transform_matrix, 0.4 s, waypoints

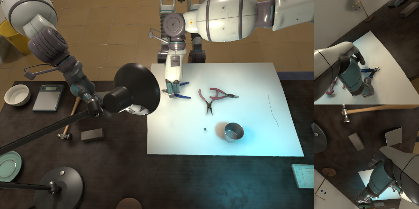R 787 -304 154, 68 70 -20, -26 -2 -96, 72, tips 21 -5 153, 21 121 155, 9 55 92. L 611 -70 29, 3 1 -100, -100 -3 -3, 29, tips 24 -24 133, 25 -92 135, 9 -55 93. Camera 1100 -86 741, -50 -5 -87, -3 100 -5
right matrix: 0.682 -0.264 0.682 0.787 -0.711 -0.020 0.703 -0.304 -0.172 -0.964 -0.201 0.154; gripper: 0.072; thumb: 0.021 -0.005 0.153; index: 0.021 0.121 0.155; middle: 0.009 0.055 0.092
left matrix: 0.031 -0.999 0.032 0.611 -1.000 -0.031 0.007 -0.070 -0.006 -0.033 -0.999 0.029; gripper: 0.029; thumb: 0.024 -0.024 0.133; index: 0.025 -0.092 0.135; middle: 0.009 -0.055 0.093

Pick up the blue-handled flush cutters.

right matrix: 0.682 -0.265 0.681 0.787 -0.710 -0.020 0.704 -0.304 -0.173 -0.964 -0.202 0.154; middle: 0.009 0.055 0.093
left matrix: 0.031 -0.999 0.032 0.612 -1.000 -0.031 0.007 -0.070 -0.006 -0.033 -0.999 0.020
